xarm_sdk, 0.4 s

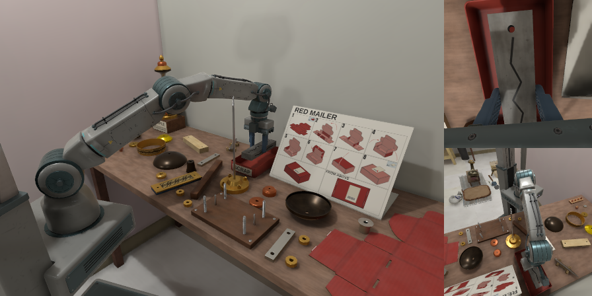R 563 -465 78, -1 0 -100, -39 -92 0, 47. Base. Camera -451 -653 528, 87 29 -40, 31 -95 -3
arm.set_servo_cartesian([563.2, -464.5, 78.0, 180.0, 0.6, -23.0])
arm.set_gripper_position(360)
base.move(0.0, 0.0, 0.0)

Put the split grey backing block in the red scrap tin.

arm.set_servo_cartesian([562.5, -464.3, 74.8, 180.0, 0.6, -23.0])
arm.set_gripper_position(282)
